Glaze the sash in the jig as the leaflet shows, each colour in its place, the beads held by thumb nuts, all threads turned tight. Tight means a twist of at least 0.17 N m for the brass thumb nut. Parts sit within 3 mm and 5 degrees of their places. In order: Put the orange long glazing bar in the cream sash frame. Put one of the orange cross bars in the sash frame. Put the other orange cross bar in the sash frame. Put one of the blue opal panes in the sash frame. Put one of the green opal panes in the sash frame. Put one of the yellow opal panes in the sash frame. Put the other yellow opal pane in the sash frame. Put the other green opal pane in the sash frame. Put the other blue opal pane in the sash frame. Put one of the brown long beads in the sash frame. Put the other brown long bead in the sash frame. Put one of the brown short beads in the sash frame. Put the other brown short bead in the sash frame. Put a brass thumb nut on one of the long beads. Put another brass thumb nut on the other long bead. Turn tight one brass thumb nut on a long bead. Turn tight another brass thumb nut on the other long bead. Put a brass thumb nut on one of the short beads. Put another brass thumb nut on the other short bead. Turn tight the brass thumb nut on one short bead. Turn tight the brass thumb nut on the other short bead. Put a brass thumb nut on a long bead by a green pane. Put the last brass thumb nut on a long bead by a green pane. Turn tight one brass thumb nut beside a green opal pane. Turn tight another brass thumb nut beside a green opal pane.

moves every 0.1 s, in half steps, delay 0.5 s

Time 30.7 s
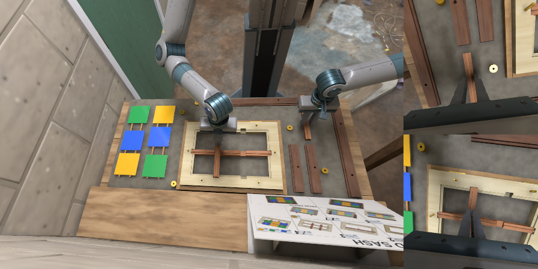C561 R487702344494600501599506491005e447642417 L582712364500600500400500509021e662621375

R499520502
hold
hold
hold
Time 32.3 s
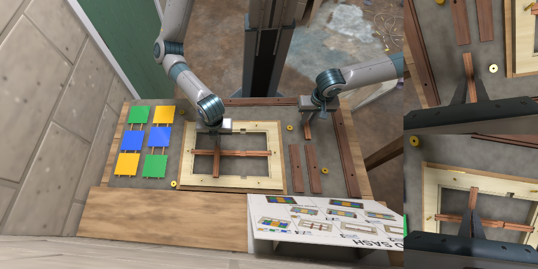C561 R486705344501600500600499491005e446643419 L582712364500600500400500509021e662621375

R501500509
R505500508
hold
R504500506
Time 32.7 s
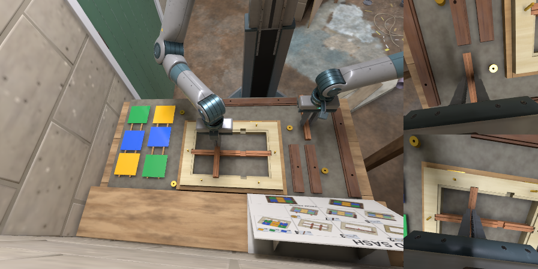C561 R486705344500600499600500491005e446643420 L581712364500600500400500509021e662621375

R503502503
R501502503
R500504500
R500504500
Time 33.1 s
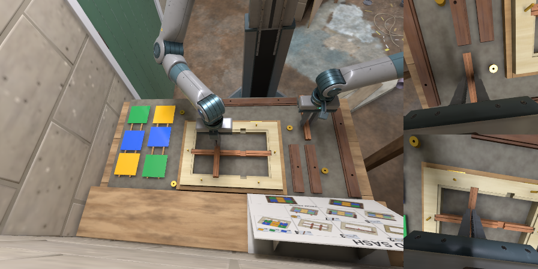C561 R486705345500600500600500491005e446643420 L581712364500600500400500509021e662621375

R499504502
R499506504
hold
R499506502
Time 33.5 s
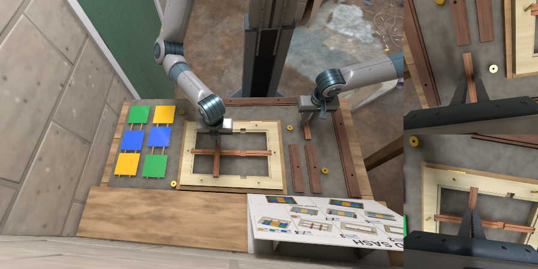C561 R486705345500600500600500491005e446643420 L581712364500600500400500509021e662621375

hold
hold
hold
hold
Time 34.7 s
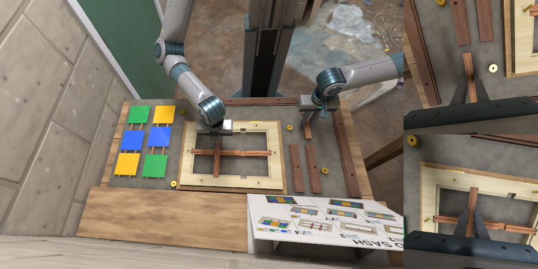C561 R486707345500600500600500491017e446643420 L582710364500600500400500509021e662620375

R401476525500500500540 L383482437
R375484530500500500540 L364488425
R356488535500500500540 L352492421e354498445
R351492538500500500540 L351494418
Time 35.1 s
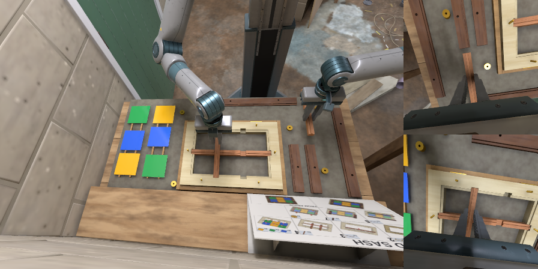C561 R485700345500600500600500491017e445642419 L579698362500600499400500509021e663615371

R348496539500500500517 L351498418
R349500537 L351504418
R349506537 L351510418
R354510537 L355514420
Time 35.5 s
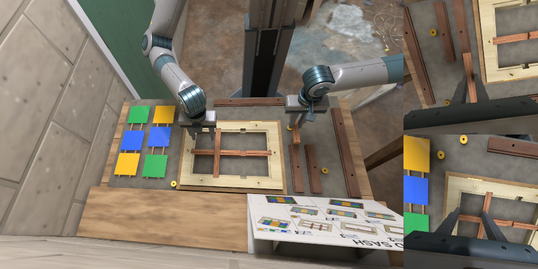C561 R469696349500600500600500491081e435637424 L561695352501600500400501509021e647616363

R368514533 L369514427
R389512529 L391512437497500503500
R421508522 L425510457
R455502513 L457506473
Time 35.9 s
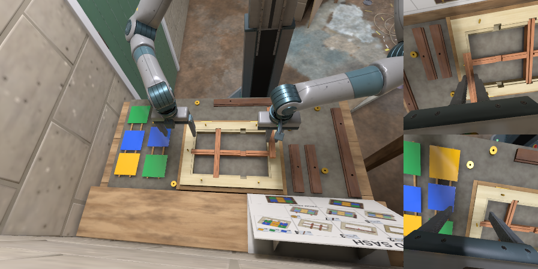C561 R445695355500600500600500491112e421629435 L536695339501600501400501509021e622615356

R480500507 L482502487
hold
hold
hold
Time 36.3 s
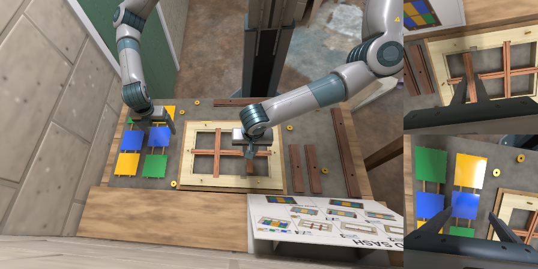C561 R423698360501600500600499491112e412621443 L515698327501600501400501509021e595612356

hold
hold
hold
R504496501 L506498502
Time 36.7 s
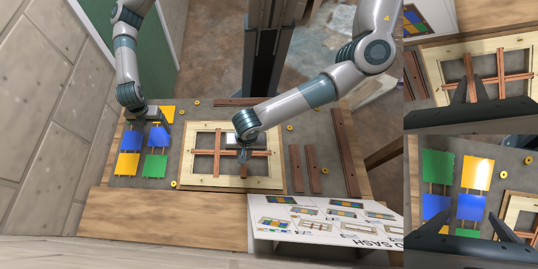C561 R419698361500600500600500491112e410619445 L511698325500600500400500509021e588611357

hold
L505498504
hold
hold
hold
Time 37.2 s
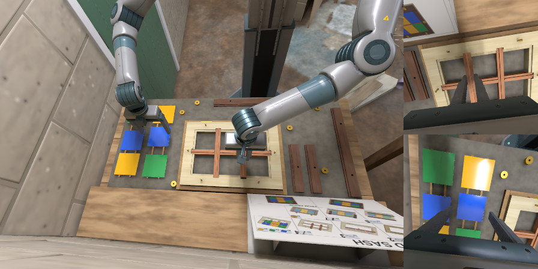C561 R419699361500600500600500491112e410619445 L511699325500600500400500509021e588611357

hold
hold
hold
R503506503 L502506501500500496500
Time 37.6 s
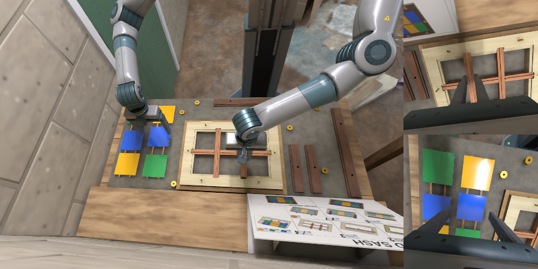C561 R419698361500600500600500491112e410619445 L511699325500600500400500509021e588611357

R504516501 L503514499497500490500
R503530503 L503522499497500486500
R502542501 L504524500496500483500
R504548501 L502520501496500483500
R502548501 L504516501496500488500
R502536501 L504508501497500492500
R503526503 L503504503
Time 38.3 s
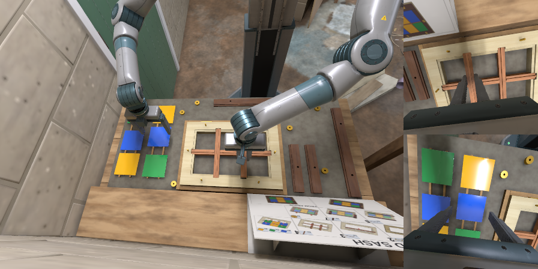C561 R419700361500600500600500491112e411620445 L511700325503600499400503509021e586611358

R503514503 L502500505
R501508503 L503500508
L502500507502500501500
R502500501500500500460 L502502505
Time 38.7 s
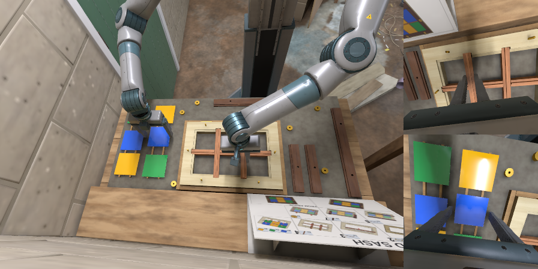C561 R419708361500600500600500491112e413623444 L511704324511599497401511509021e578611361

R502498501500500500460 L499502502504500501500
R502498501500500500460 L497500501
R501498503500500500490 L497498501503500510500
R501498503500500500490 L499498502501500515500
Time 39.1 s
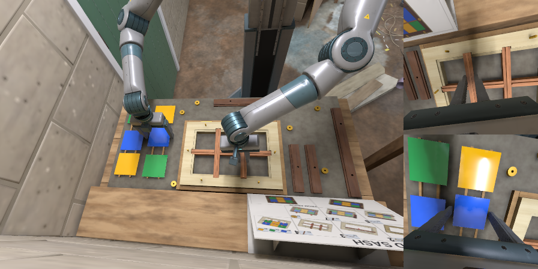C561 R420711361500600500600500491112e415624444 L511705325512599497401512509021e577611361

R501498503500500500490 L502500501500500522500
L502504501501500520500
L504508501501500513500
L503514503
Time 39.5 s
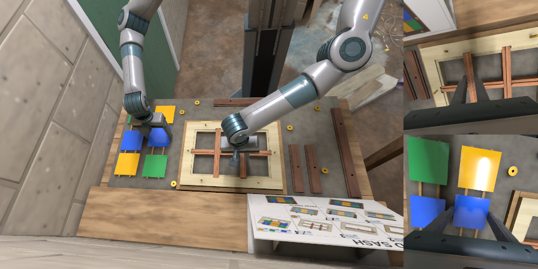C561 R419711361500600500600500491099e415624444 L511705325512599498401512509021e576611362

L503516503
L503518503
L502514501
L502512501
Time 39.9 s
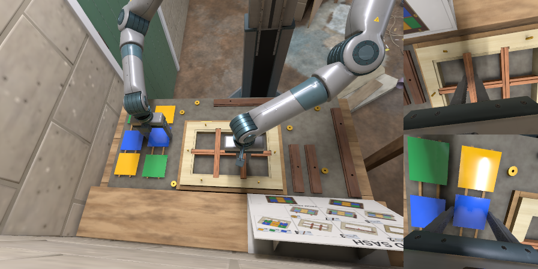C561 R419711361500600500600500491099e415624444 L511706325501600499400501509021e584613360

hold
hold
hold
R504486501 L503500503500500500512
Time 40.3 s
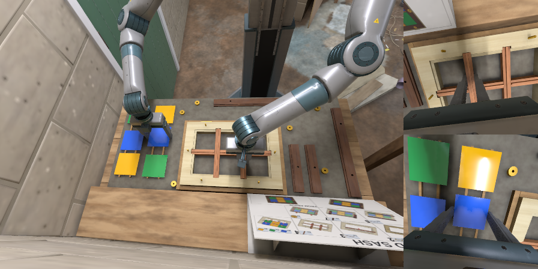C561 R419711361500600500600500491099e415624444 L511709325500600500400500509021e585614361

R504472501 L503498503
R502444501 L503488503
R504422500 L503472503
R516422491 L504446501
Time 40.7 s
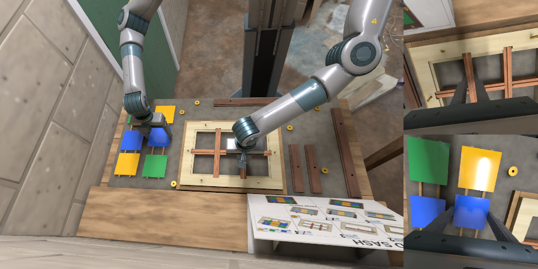C561 R419711361500600500600500491099e415624444 L511710325500600500400500509021e584615361

R533436480 L508426501
R560458461 L523428500
R587474441 L547444501500500500516
R610482424 L585466500
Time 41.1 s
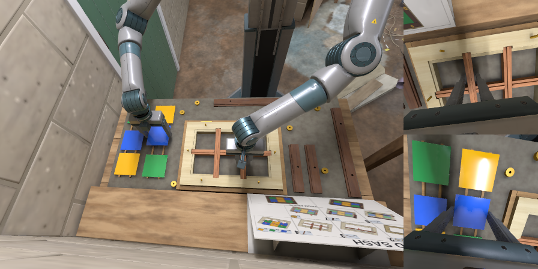C561 R419706361500600500600500490099e414623444 L511709325500600500400500509033e584615361

R624488416 L623476497
R629494412 L653484498
R630500410 L667488499
R630506410 L675490500
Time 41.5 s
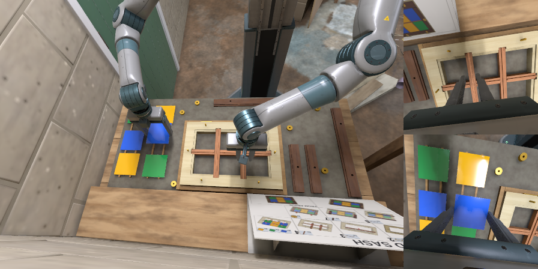C561 R425697357500600500600500490099e412621442 L513699325500600499400500509033e589612357

R627510413 L677494501
R613514421 L678496499
R598514434 L678500499503502499500
R569510453 L676504498
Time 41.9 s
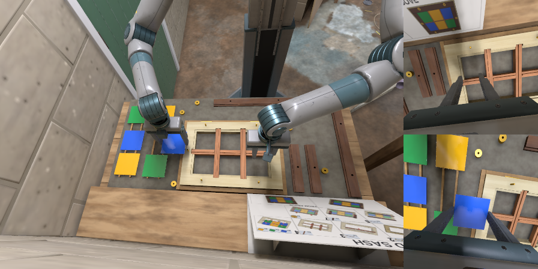C561 R444696343500600500600500490099e422628428 L532695324500600499400500509049e607611354

R542504473 L676506498
R519500488 L675510500
L672512499
L654512499
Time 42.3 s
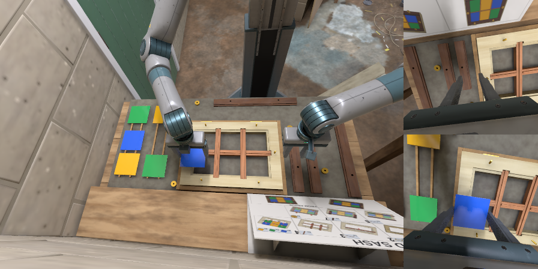C561 R463698329500600501600500491099e437633412 L560695323500600499400500509049e635610355

L631510498
L594508499
L558504500
L527502502
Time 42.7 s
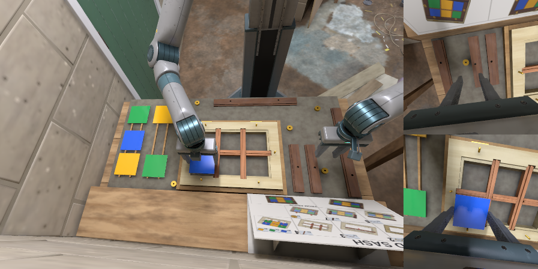C561 R471699324500600500600500491099e444634405 L589696322500600500401500510049e658606361

hold
hold
hold
R501498503
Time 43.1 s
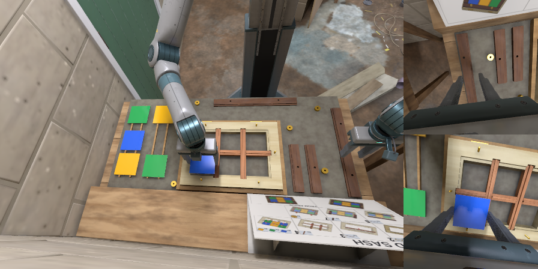C561 R471699324500600500600500491099e444634405 L609698321500600500401500510049e673603369

hold
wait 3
R499498504 L497496501
hold
hold
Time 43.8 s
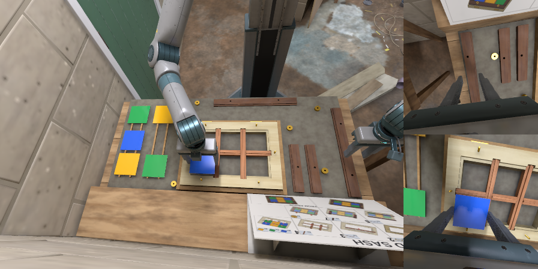C561 R471700323500600500600500491099e444634405 L611698321500600500401500510049e675602370

R497498501
hold
hold
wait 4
R501504503
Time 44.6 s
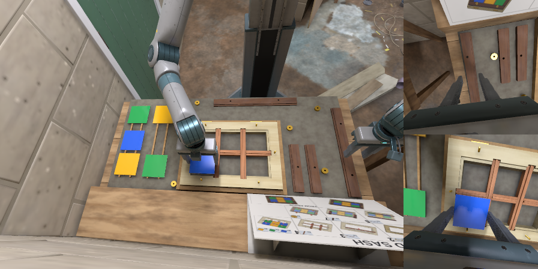C561 R471700324500600500600500491099e444634405 L611698321500600500401500510049e675602370

R501510503
R501518503
R501522503
R501522503
R501518503
R499512502
R499508502
hold
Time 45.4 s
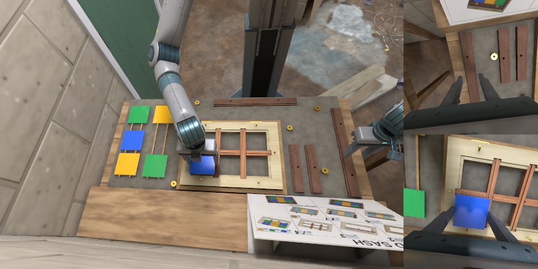C561 R471701324500600500600500491099e445634405 L611698321500600500401500510049e675602370

hold
hold
R501498503
hold
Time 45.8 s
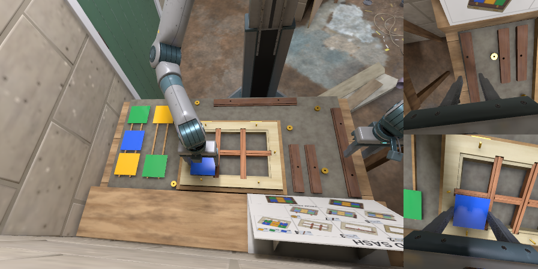C561 R471705324500600500600500491099e446635405 L611698321500600500401500510049e675602370

hold
R499498502500500500511
hold
hold
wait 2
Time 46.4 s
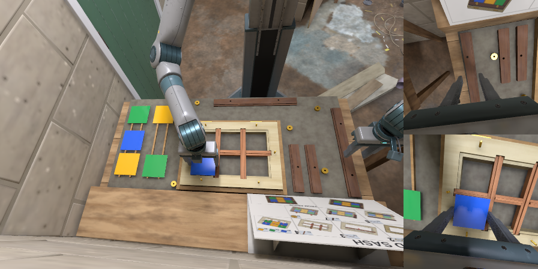C561 R471706324500600500600500491099e446635406 L611698321500600500401500510049e675602370

hold
R501486503
R499472502
R493454502
R480444503
R447448504
R411460505
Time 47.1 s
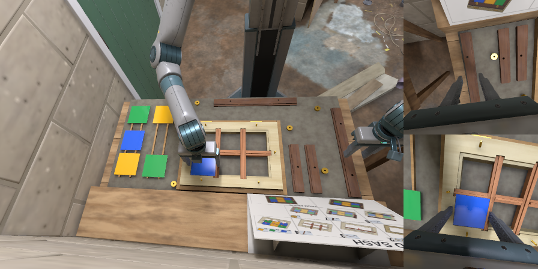C561 R471706324500600500600500491110e446635405 L611698321500600500401500510049e675602370

R371476507
R341486508
R321496509500498500500
R317504510
